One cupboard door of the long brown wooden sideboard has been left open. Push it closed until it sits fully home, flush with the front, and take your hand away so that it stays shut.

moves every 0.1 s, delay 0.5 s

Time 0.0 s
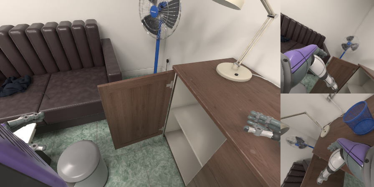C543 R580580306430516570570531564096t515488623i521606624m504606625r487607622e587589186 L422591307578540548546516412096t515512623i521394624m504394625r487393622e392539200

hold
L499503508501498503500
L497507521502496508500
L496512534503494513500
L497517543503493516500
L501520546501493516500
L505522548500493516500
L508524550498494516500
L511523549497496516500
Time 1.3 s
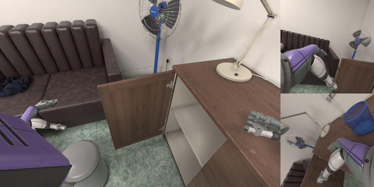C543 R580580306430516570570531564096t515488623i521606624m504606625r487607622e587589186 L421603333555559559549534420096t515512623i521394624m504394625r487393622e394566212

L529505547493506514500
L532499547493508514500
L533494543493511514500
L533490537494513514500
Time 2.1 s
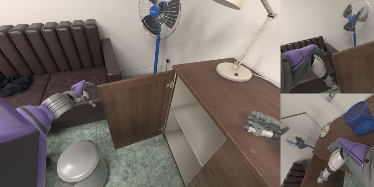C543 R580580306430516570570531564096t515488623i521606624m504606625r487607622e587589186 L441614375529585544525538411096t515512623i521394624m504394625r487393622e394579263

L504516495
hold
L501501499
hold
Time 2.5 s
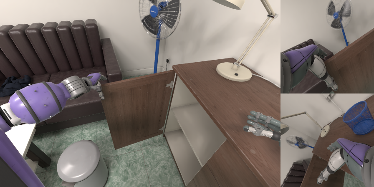C543 R579580306430516570570531564096t515488623i521606624m504606625r487607622e586589186 L452614385520592534503534406096t515512623i521394624m504394625r487393622e396569285

hold
L501500496
L504500489
L506500481500501500500
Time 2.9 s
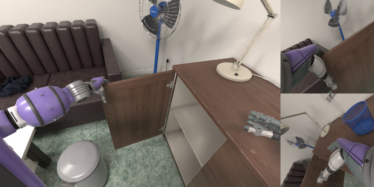C543 R580580306430516570570531564096t515488623i521606624m504606625r487607622e587589186 L454619384520592533501534406096t515512623i521394624m504394625r487393622e398571286

L506501475500503500500
L507501469501506501500
L510501464501508501500
L514501459500509501500
L517501454500510501500
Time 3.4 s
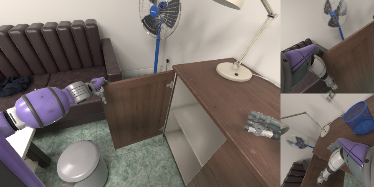C543 R580580306430516570570531564096t515488623i521606624m504606625r487607622e587589186 L454619381520592533501534406096t515512623i521394624m504394625r487393622e398571284

L520501453501511501500e491498478
L524501453501511501500e493500480
L527501456501511501500e498503484
L531501456501511501500e501507487
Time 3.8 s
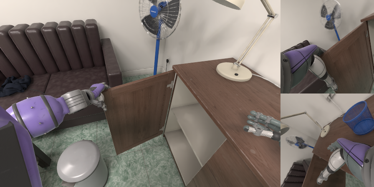C543 R580580306430516570570531564096t515488623i521606624m504606625r487607622e587589186 L458619369522592533494535406096t515512623i521394624m504394625r487393622e393571277

L534502460501511501500e504511490
L537502463502511500500e508515492
L539502466503511499500e512519493
L541503469503511498500e515522495
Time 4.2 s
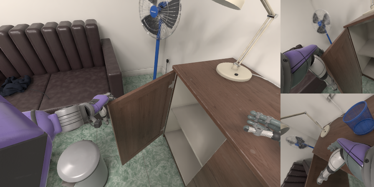C543 R580580306430516570570531564096t515488623i521606624m504606625r487607622e587589186 L466620349525592530479536409096t515512623i521394624m504394625r487393622e389570267

L545503472504512497500e520524498
L546504477504511497500
L548505480504511498500
L549505483504511498500
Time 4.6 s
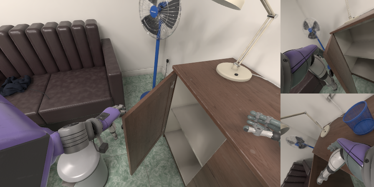C543 R580580306430516570570531564096t515488623i521606624m504606625r487607622e587589186 L481620330529591528464538415096t515512623i521394624m504394625r487393622e391576262

L549506487503511497500
L547506491503511498500
L546505494503510498500
L543505497502509498500e531512518
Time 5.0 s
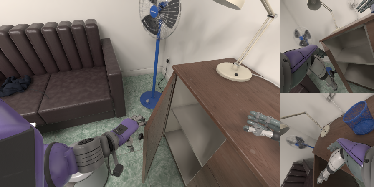C543 R580580306430516570570531564096t515488623i521606624m504606625r487607622e587589186 L500621318536589528452544424096t515512623i521394624m504394625r487393622e400586260

L539505499501508499500e528508520
L537504501501507499500e528506519
L533503503501507499500e525504517
L529502503501506500500e523502516
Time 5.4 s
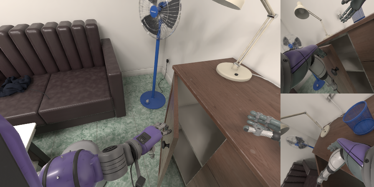C543 R580580306430516570570531564096t515488623i521606624m504606625r487607622e587589186 L521624312543586527442549435096t515512623i521394624m504394625r487393622e414596263

L525501504501505500500
L523501504501505500500
L520501504501504500500
L517500504501503500500
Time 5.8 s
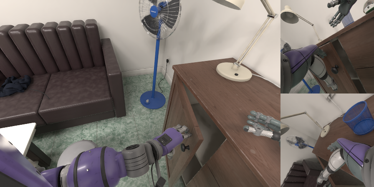C543 R580580306430516570570531564096t515488623i521606624m504606625r487607622e587589186 L539626311547585524435552444096t515512623i521394624m504394625r487393622e427601270

L513500503500503500500
L510500502
L506500501500501500500
L503500501
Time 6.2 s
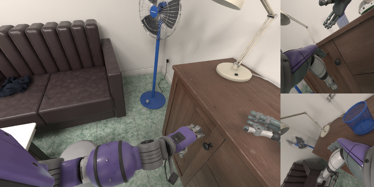C543 R580580306430516570570531564096t515488623i521606624m504606625r487607622e586589186 L551627312549584522431553451096t515512623i521394624m504394625r487393622e436602277

hold
hold
hold
L501500500
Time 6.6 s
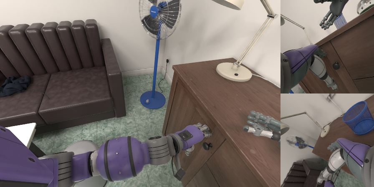C543 R580580306430516570570531564096t515488623i521606624m504606625r487607622e586589186 L557627314550584520429553454096t515512623i521394624m504394625r487393622e442601280

L503500501
L505500501
L506500501
L506500501
L506500501
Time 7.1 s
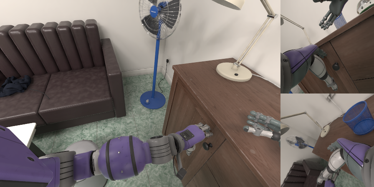C543 R580580306430516570570531564096t515488623i521606624m504606625r487607622e586589186 L558627314550584520429553454096t515512623i521394624m504394625r487393622e442601281

L500500500
hold
hold
hold
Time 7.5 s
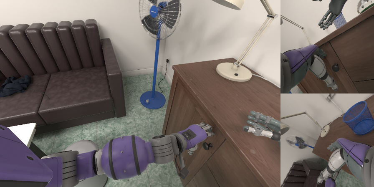C543 R580580306430516570570531564096t515488623i521606624m504606625r487607622e586589186 L560627314550584520429553454096t515512623i521394624m504394625r487393622e444601281

hold
hold
L498500500
L489499498
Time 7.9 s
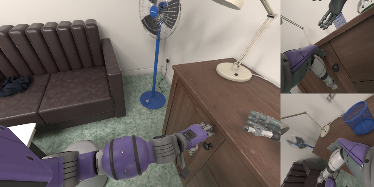C543 R580580306430516570570531564096t515488623i521606624m504606625r487607622e587589186 L561627314550584520429554454096t515512623i521395624m504394625r487393622e445601281

L478497495500501500500
L467493492501502501500
L460488491501503502500
L458482491501504504500
L460478491501505505500
L463475492501506505500
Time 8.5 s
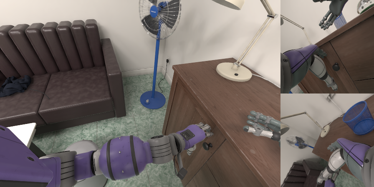C543 R579580306430516570570531564096t515488623i521606624m504606625r487607622e586589186 L557626314550584520429553455096t515512623i521394624m504394625r487393622e443601281

L468476493501506505500
L475478495501505505500
L483484496500503504500
L492491498500502502500
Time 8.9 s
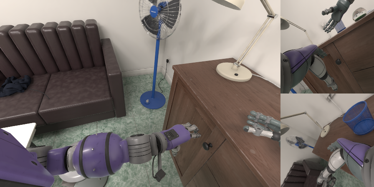C543 R580580306430516570570531564096t515488623i521606624m504606625r487607622e587589186 L541620310548586520425551459096t515512623i521394624m504394625r487393622e426596283

hold
hold
hold
hold
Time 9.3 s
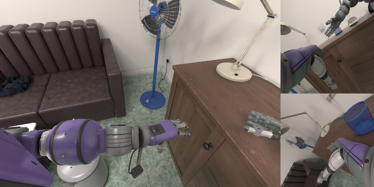C543 R580580306430516570570531564096t515488623i521606624m504606625r487607622e587589186 L528611307543588518418547466096t515512623i521394624m504394625r487393622e413583289

hold
hold
hold
hold
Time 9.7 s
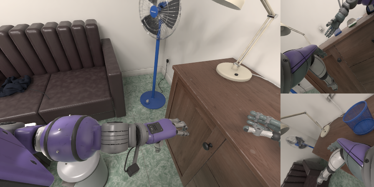C543 R580580306430516570570531564096t515488623i521606624m504606625r487607622e586589186 L526609307542589517417546467096t515512623i521394624m504394625r487393622e411580291

hold
hold
hold
hold
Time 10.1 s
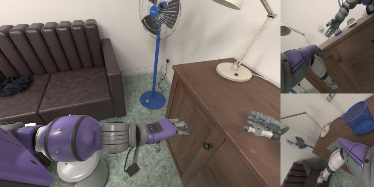C543 R580580306430516570570531564096t515488623i521606624m504606625r487607622e586589186 L526609307542589517417546467096t515512623i521394624m504394625r487393622e411580291

hold
hold
hold
hold
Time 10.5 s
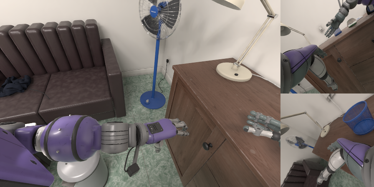C543 R580580306430516570570531564096t515488623i521606624m504606625r487607622e586589186 L526609307542589517417546467096t515512623i521394624m504394625r487393622e411580291

done
